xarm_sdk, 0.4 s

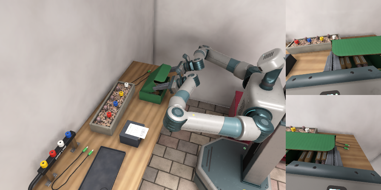R 672 -158 928, 90 -4 -44, -7 -100 -5, 2. L 675 49 928, 90 2 -44, 4 -100 4, 2. Base. Camera 383 1037 1769, 27 -70 -66, -94 -35 -1
right.set_servo_cartesian([672.3, -158.4, 927.8, -174.1, -63.7, -9.2])
right.set_gripper_position(12)
left.set_servo_cartesian([674.6, 49.4, 927.6, 175.0, -63.6, 6.8])
left.set_gripper_position(12)
base.move(0.0, 0.0, 0.0)

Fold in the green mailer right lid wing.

right.set_servo_cartesian([663.7, -157.9, 908.1, -171.0, -73.6, -12.0])
right.set_gripper_position(91)
left.set_servo_cartesian([665.3, 49.7, 907.0, 169.8, -73.8, 11.7])
left.set_gripper_position(1)
